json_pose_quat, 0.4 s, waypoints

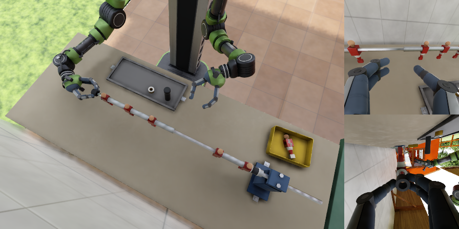R 651 -143 129, -1 100 1, -100 -1 0, 19, tips 0 -18 145, 12 17 146, -12 19 147. L 498 311 179, 92 -19 -34, -20 -98 0, 51, tips 0 35 145, 12 -34 147, -12 -34 147. Base. Camera 838 361 889, -31 -16 -94, -45 89 -1
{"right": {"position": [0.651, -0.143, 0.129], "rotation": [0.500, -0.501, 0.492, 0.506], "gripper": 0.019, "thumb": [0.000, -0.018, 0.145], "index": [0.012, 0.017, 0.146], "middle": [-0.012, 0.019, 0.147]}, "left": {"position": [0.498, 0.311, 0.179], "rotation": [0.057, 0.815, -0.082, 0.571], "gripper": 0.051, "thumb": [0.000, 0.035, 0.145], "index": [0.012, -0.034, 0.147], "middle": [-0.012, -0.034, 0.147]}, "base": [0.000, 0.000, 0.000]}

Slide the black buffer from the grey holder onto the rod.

{"right": {"position": [0.651, -0.101, 0.128], "rotation": [0.500, -0.502, 0.492, 0.506], "gripper": 0.004, "thumb": [0.000, -0.006, 0.141], "index": [0.012, 0.007, 0.142], "middle": [-0.012, 0.008, 0.143]}, "left": {"gripper": 0.052}}
